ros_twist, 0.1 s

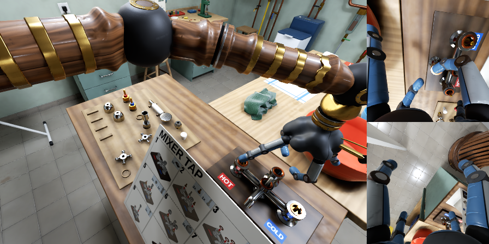R 558 -416 323, 0 0 -100, 0 100 0, 195, tips 0 -110 179, 109 0 179, 0 109 179, -109 0 179. L 867 157 114, 0 0 -100, -42 -91 1, 37, tips 0 29 163, 142 0 162, 0 -28 163, -145 0 158. Base. Camera 439 43 569, 32 62 -71, 91 -41 4

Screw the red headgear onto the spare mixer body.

right_twist: {linear: {x: 0.000, y: 0.000, z: 0.000}, angular: {x: 0.00, y: 0.00, z: 0.00}}
right_gripper: {position: 0.195}
right_thumb: {thumb_x: 0.000, thumb_y: 0.000, thumb_z: 0.000}
right_index: {index_x: 0.000, index_y: 0.000, index_z: 0.000}
right_middle: {middle_x: 0.000, middle_y: 0.000, middle_z: 0.000}
right_ring: {ring_x: 0.000, ring_y: 0.000, ring_z: 0.000}
left_twist: {linear: {x: 0.031, y: 0.001, z: 0.028}, angular: {x: 0.00, y: 0.00, z: 0.00}}
left_gripper: {position: 0.037}
left_thumb: {thumb_x: 0.000, thumb_y: 0.000, thumb_z: 0.000}
left_index: {index_x: 0.028, index_y: 0.000, index_z: -0.016}
left_middle: {middle_x: 0.000, middle_y: 0.000, middle_z: 0.000}
left_ring: {ring_x: 0.000, ring_y: 0.000, ring_z: 0.000}
cmd_vel: {linear: {x: 0.000, y: 0.000}, angular: {z: 0.00}}
